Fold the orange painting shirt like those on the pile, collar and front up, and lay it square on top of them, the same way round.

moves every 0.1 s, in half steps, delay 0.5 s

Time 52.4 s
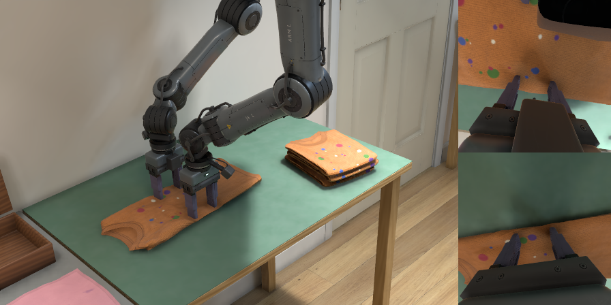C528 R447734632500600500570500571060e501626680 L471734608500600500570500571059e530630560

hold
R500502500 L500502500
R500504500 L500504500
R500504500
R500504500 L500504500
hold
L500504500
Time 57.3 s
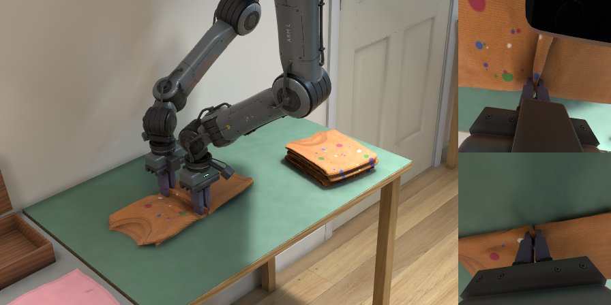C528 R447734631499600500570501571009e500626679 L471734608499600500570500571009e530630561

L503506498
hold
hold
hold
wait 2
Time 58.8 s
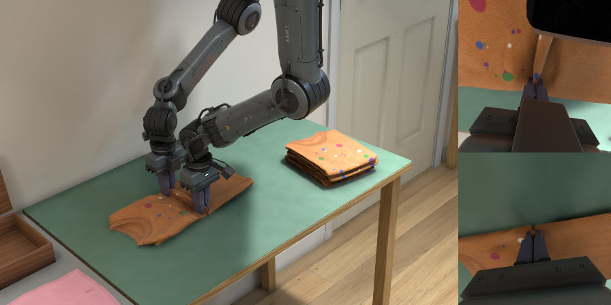C528 R447734631499600500570501571007e501626680 L471734609499600500570501571008e527631556

Le453496478
Le451494482
Le448492486
Le447490488
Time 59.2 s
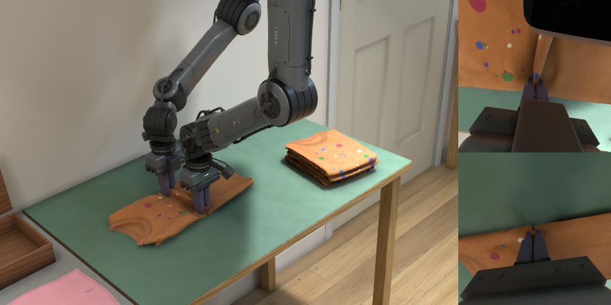C528 R447734631499600500570501571007e500626680 L471734609499600500570501571008e519631549

Le446488494
Le445486496
Le443484500
Le444482502
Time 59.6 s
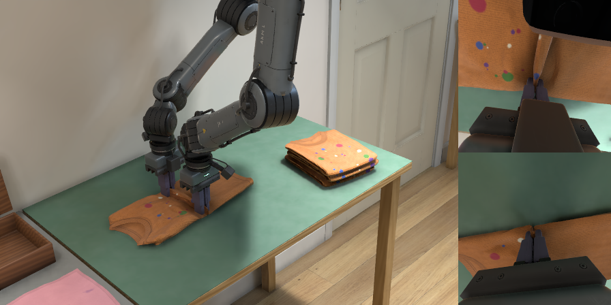C528 R447734631499600500570501571007e500626680 L471734609499600500570501571008e511630545

Le444480506
Le444480511
Le446478514
Le446476519
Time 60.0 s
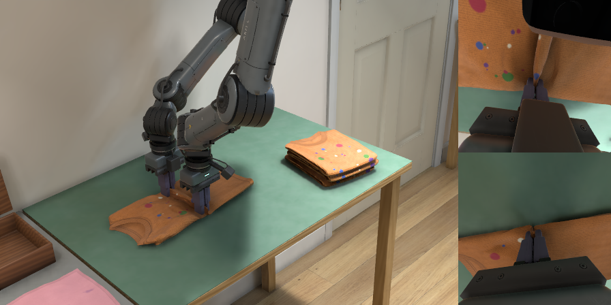C528 R447734631499600500570501571007e500626680 L471734609499600500570501571007e497626543

Re488496500 Le461482517
Re472490504
R504506502e460486506
Re459482505
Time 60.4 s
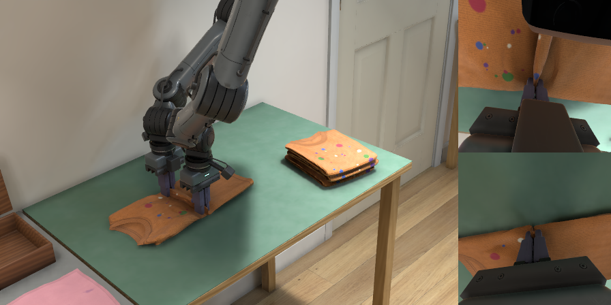C528 R447734631499600500570501571007e500626680 L471734609499600500570501571007e485621544

Re460482502
Re460482498
Re459482496
Re459480493
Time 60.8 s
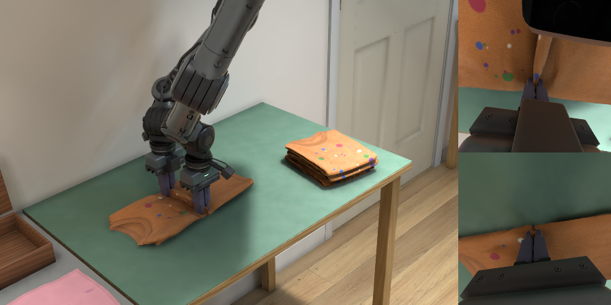C528 R447734631499600500570501571007e498625680 L471734609499600500570500571007e480619546

Re463480491
Re465480487
Re466480485
Re468480484
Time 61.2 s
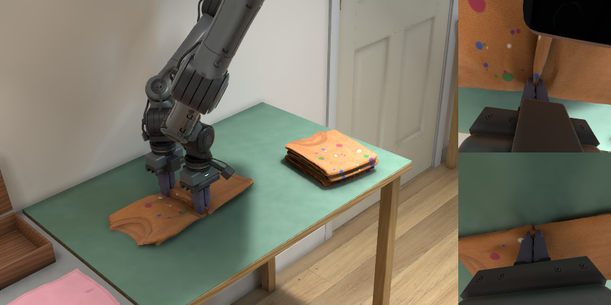C528 R447734631499600500570501571007e487620682 L471734609499600500570500571007e480619546

Re470480483
Re470480480
Re472480479
Re474480478
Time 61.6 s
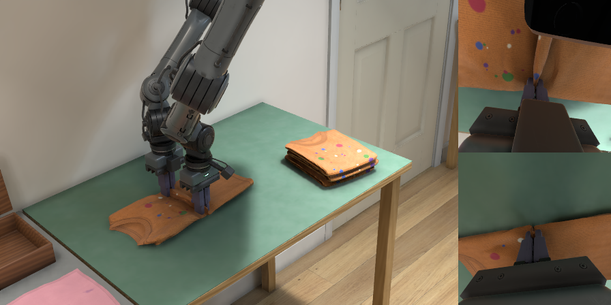C528 R447734631499600500570501571007e480616680 L471734609499600500570500571007e480619546

Re476480474
Re478480473
Re481482474
R501500502 L502498495499500498500
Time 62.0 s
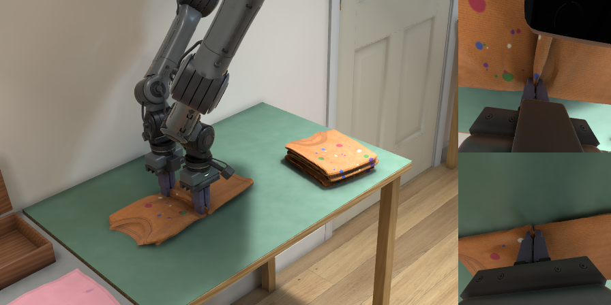C528 R447734631499600500570501571007e473611678 L471734609499600500570500571007e480619546

R500494500 L501492493
R497486499502500499500 L498486492
R495480496 L496482493
R493480495 L493480492
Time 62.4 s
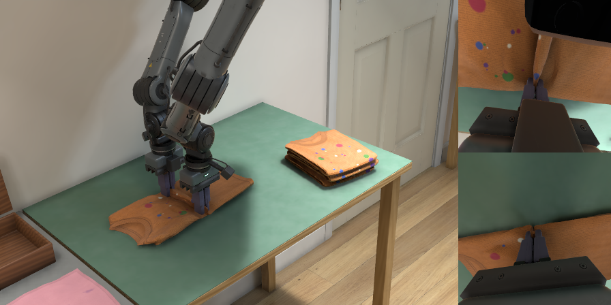C528 R447734631499600500570501571007e469607674 L471734609499600500570500571007e480619546

R493478495 L492480491
R491476492 L492478491499498498500
R490476490 L490476490
R490476490501500497500 L486476487500500500500
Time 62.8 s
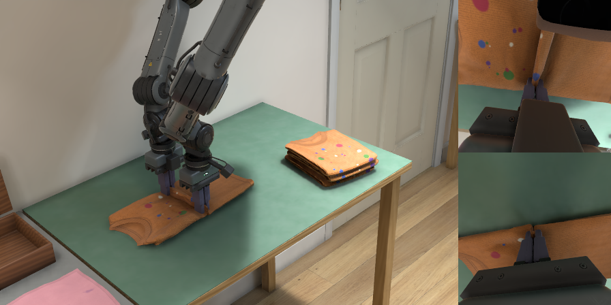C528 R447732631500600500570500571007e465604674 L471732607500600500570500571007e479618544

R486474487 L488474486
R484472484500500500500 L487472485
R484472484 L485472486e486486483
R485472486 L484472484
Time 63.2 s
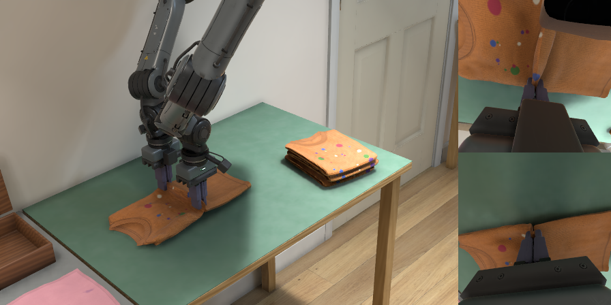C528 R445727630500600500570500571007e463601675 L469727606500600500570500572007e478617540

R483470482 L484472484
R483470482e485480490 L483470482
R484470484e485478490 L483470482
R481468483 L483468482
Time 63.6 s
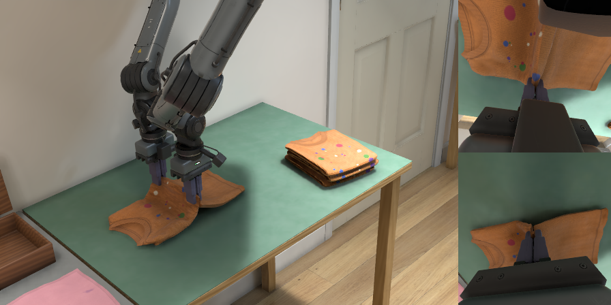C528 R442721627500600500570499571007e460598675 L466721602500600500570500571007e476614535

R482468480 L483468482
R482468480 L483468482
R483466482 L482468480
R481464483 L481466483
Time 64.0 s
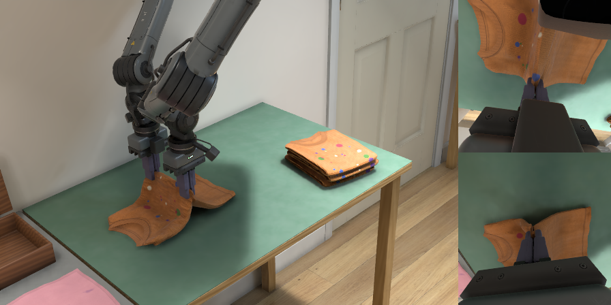C528 R439715623500600500570499571007e458595674 L463715599500600500570500571007e474612531

R483466482 L482466480
R483466482 L483464482e479476484
R483464482 L486464483e478474485
R482464485 L481464483
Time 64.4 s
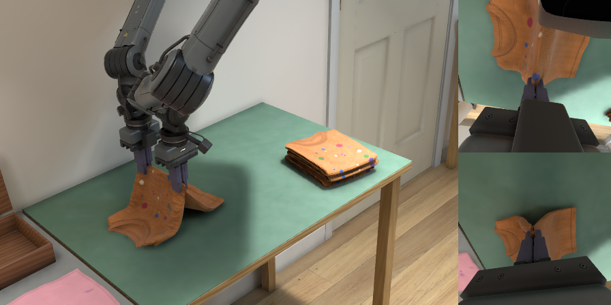C528 R435707619500600500570499571007e455589671 L459707595500600500570500571007e472608526

R482464485 L484466484
R484464484 L486466483
R484464484 L484464484
R488464486 L485464486e482472489
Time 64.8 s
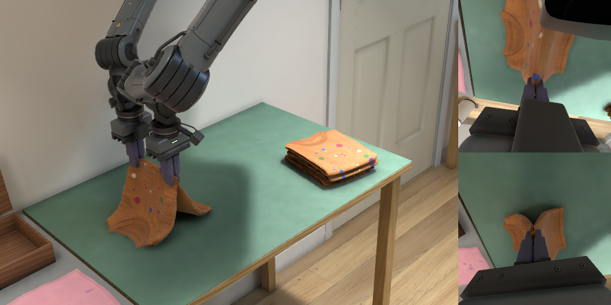C528 R431701615500600500570499571007e453587670 L455700591500600500570500571007e470605523

R489464488 L489464488e474464490
R488464491 L491464492e472460491
R492466493 L493464492e474462494
R494464494 L494464494e475460496
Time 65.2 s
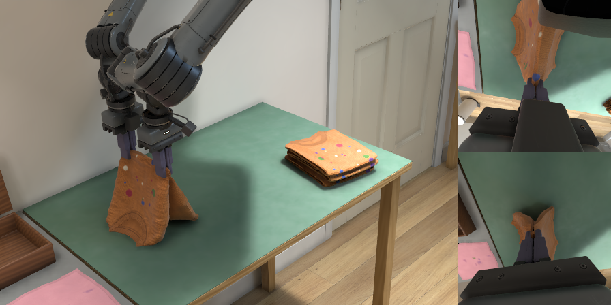C528 R427691611500600500570499571007e451581668 L451691587500600500570500571007e467600518

R495464496 L494466494e475460496
R496466498 L495466496e476462498
R499468498 L499468498e477462499
R499470498e490470503 L500470500e478460501
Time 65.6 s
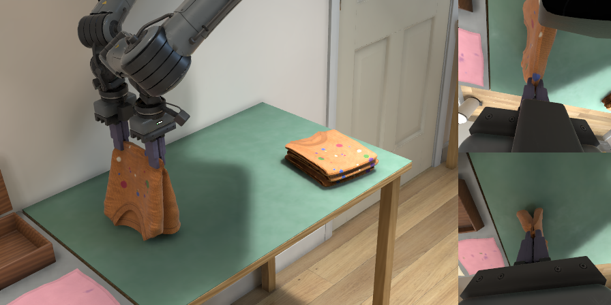C528 R425684609500600500570499571007e449577667 L449683585500600500570500571007e461591516

R500470500e492470502 L500470500e480462502
R500472500e494478506 L500472500e483468503
R501476502 L503476501e488474502
R502478503 L504478502e488476502
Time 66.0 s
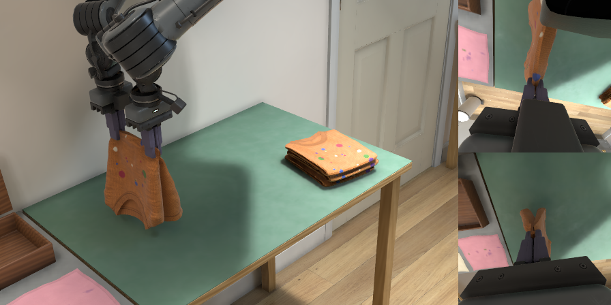C528 R424676608500600500570500571007e447573668 L448676584500600500570500571007e456583515

R501478502 L501478502e489476504
R502482503 L501480502e489476504
R502484503 L503484501e491480505
R501492502 L503492501
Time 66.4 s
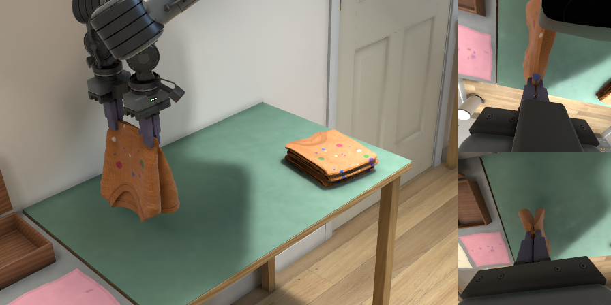C528 R424670608500600501570499571007e446567669 L448669584500600500570500571007e453576515

L501498502
R500500500
hold
hold
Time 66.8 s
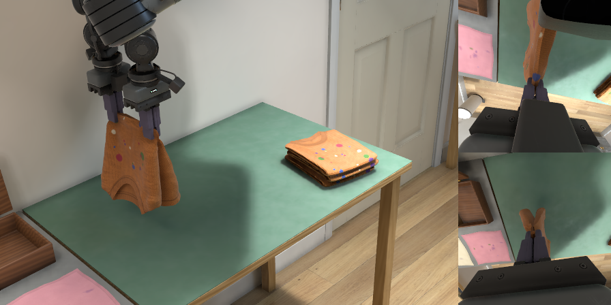C528 R424665609500600501570499571007e445565671 L448665584500600500570500571007e450571516

hold
hold
L498498501
hold
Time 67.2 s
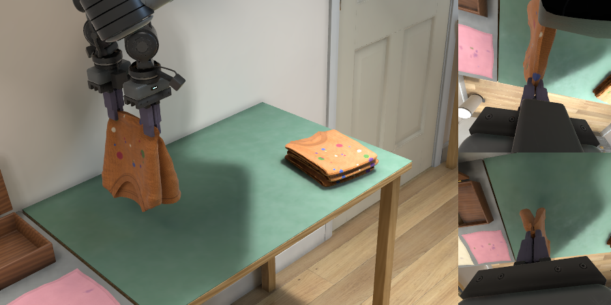C528 R424664609500600501570499571007e445565671 L448664584500600500570500571007e450570516

L500500500
hold
hold
hold
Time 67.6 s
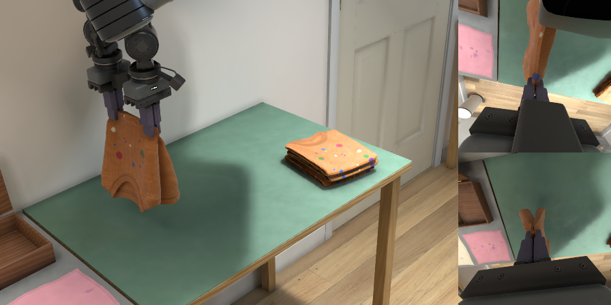C528 R424664609500600501570499571007e445565671 L448664584500600500570500571007e450570516

hold
hold
B499500498
B496499491
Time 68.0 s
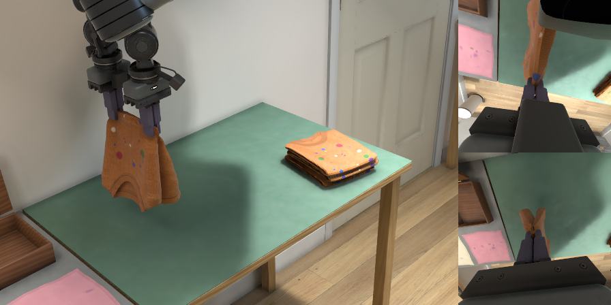C528 R424664609500600501570499571007e445565671 L448664585500600500570500571007e450570516

B492497481
B487495471
B482494462
B478493453
B475493445
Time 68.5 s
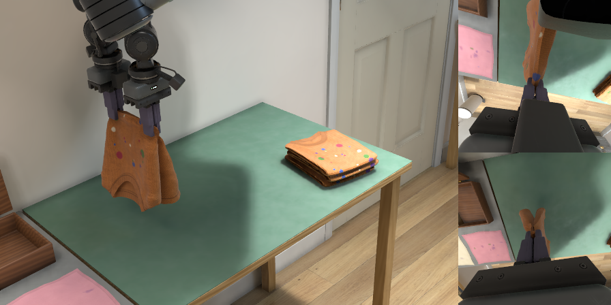C528 R425664610500600500571499571007e446565672 L448664585500600500571500571007e450570517

B472492438
B469491432
B467490428
B465490424
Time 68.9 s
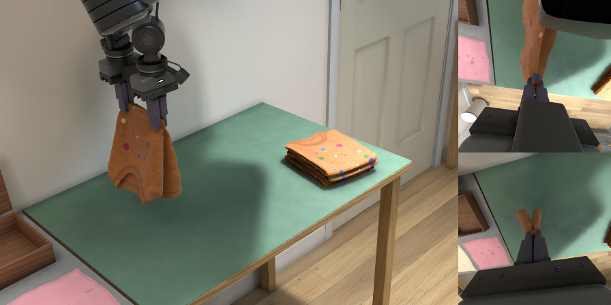C528 R432664624500600500578499562007e461565684 L453664597500600500578500562007e447570529

B464490422
B464490421
B464490421
B464490422
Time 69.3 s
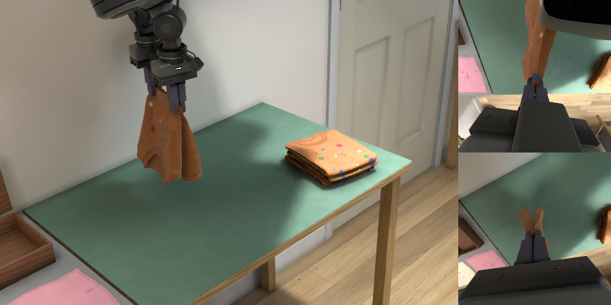C528 R450664648501600500589499545007e490565700 L465664617500600500589500545007e445570552

B466490425
R499500498500502500500 B468491430
B470491435
R499500498 B473492441
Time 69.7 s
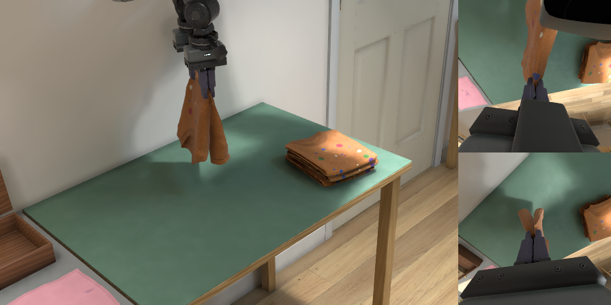C528 R477664670501600500597499522007e528565712 L484664637500600500597500523007e448570578

B477493448
B480494456
B484495465
B489496474
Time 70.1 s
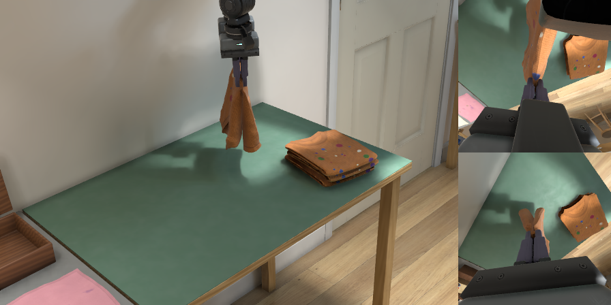C528 R505664684501600500600499500007e564565714 L504664650500600500600500501007e457570601

B493497484
hold
hold
hold
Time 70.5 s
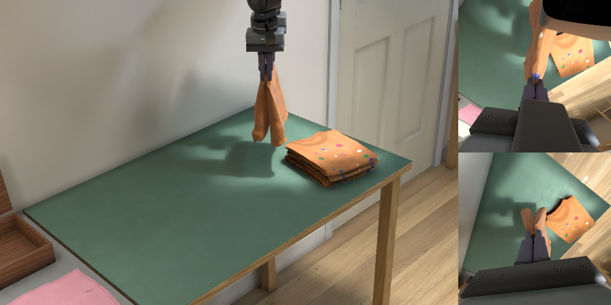C528 R522664689501600500599499487007e582565712 L518664656500600500599500488007e464570611

hold
hold
hold
hold
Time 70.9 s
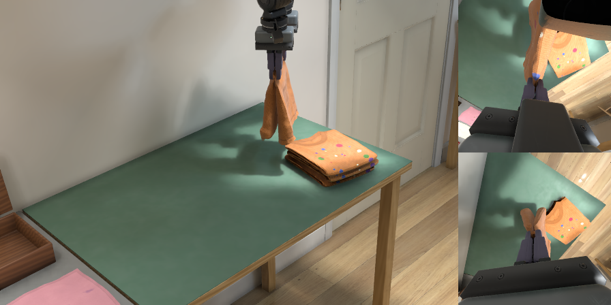C528 R528664691501600500599499483007e591565710 L522664657500600500599500484007e467570616

hold
hold
hold
hold
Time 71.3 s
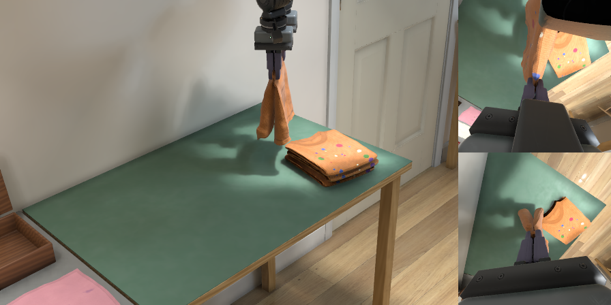C528 R528664691501600500599499483007e591565710 L522664657500600500599500484007e467570616

hold
hold
hold
hold
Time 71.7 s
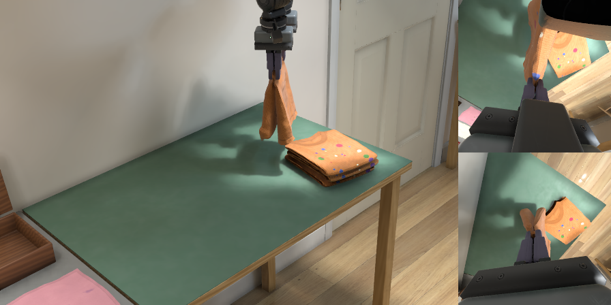C528 R528664691501600500599499483007e591565710 L522664657500600500599500484007e467570616

hold
hold
hold
hold
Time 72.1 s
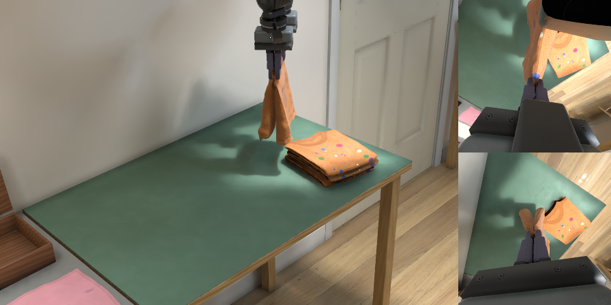C528 R528664691501600500599499483007e591565710 L522664657500600500599500484007e467570616

hold
hold
hold
hold
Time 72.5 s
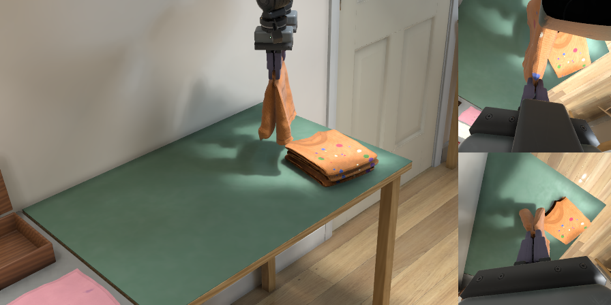C528 R528664691501600500599499483007e591565710 L522664657500600500599500484007e467570616

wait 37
R504500502500504500500 L500500504500506500500
R507500505501508502500 L499502507500510500500e501488511
R511500507501510502500 L500502509500512500500e503480517
R511500507500512500500 L500500512500512500500e502482515
R512502509500514500500 L501500513500514500500e503488514
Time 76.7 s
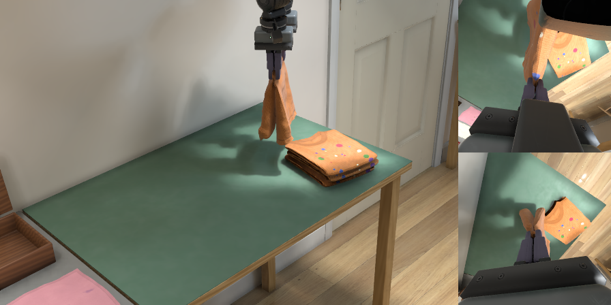C528 R528664691501600500599499483007e591565710 L522664657500600500599500484007e467570616

R516502512500514500500 L501502513500514500500
R519502512500516500500 L501502518500516500500
R519502512500518500500 L499502519500518500500
R521502513500518500500 L500502521500518500500
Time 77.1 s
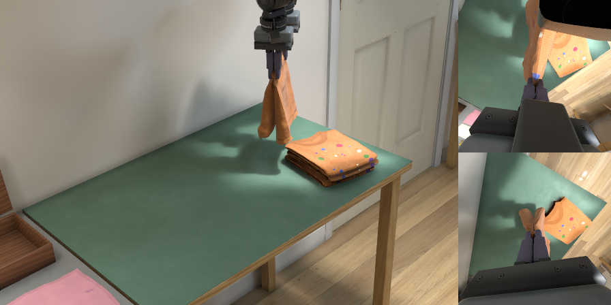C528 R530664692500600500597500477007e593565712 L522664659500600500597500477007e468567619

R521502513500518500500 L501502522500518500500
R521502513500520500500 L501502522500520500500
R521502513500520500500 L501502522500520500500
R522502515500520500500 L500502525500522500500
